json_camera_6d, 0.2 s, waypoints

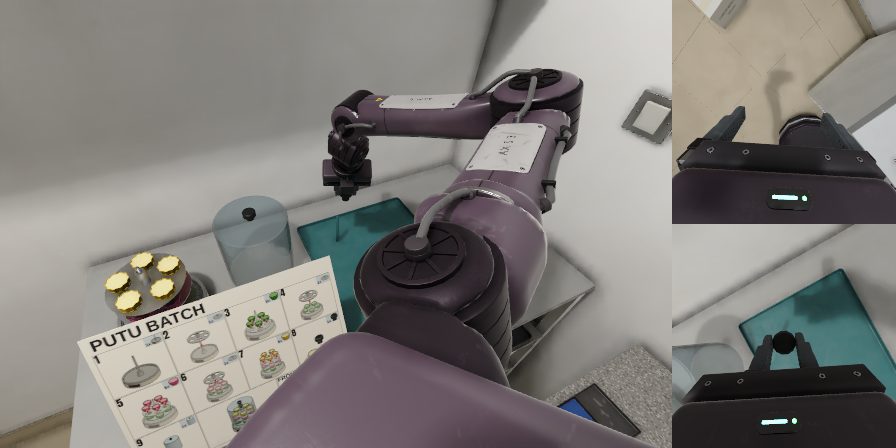R 26 -87 854, 0 33 95, 100 0 0, 32. L -568 558 381, -10 68 73, 40 -64 65, 110. Base. Head -66 45. Camera 749, 0 -71 -70
{"right": {"position": [0.026, -0.087, 0.854], "rotation": [-0.001, -0.946, 0.325, 1.000, -0.002, -0.003], "gripper": 0.032}, "left": {"position": [-0.568, 0.558, 0.381], "rotation": [-0.910, -0.357, 0.209, 0.402, -0.644, 0.650], "gripper": 0.110}, "base": [0.000, 0.000, 0.000], "head": [-1.157, 0.779]}

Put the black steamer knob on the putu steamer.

{"right": {"position": [-0.023, -0.085, 0.828], "rotation": [-0.123, -0.939, 0.320, 0.990, -0.095, 0.102], "gripper": 0.026}, "left": {"position": [-0.568, 0.558, 0.381], "rotation": [-0.910, -0.357, 0.209, 0.402, -0.644, 0.650], "gripper": 0.110}, "base": [0.000, 0.000, 0.000], "head": [-1.156, 0.780]}
